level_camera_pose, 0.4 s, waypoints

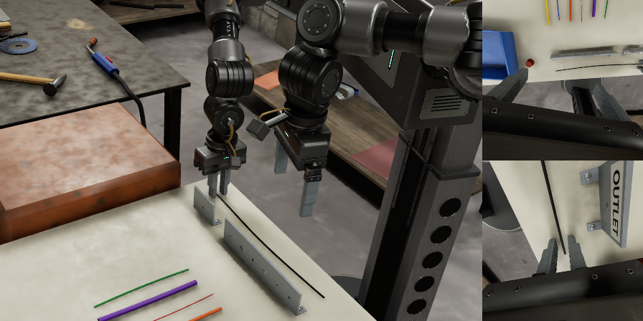R 16 870 1165, 0 100 0, -83 0 -55, 19. L 135 613 844, 0 100 0, -29 0 96, 110. Camera 1747, 4 56 83, 100 -8 0
R504718541500600500417500445019 L534653461500600500471500596110

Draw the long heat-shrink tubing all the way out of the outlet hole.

R505713542500600500417500445019
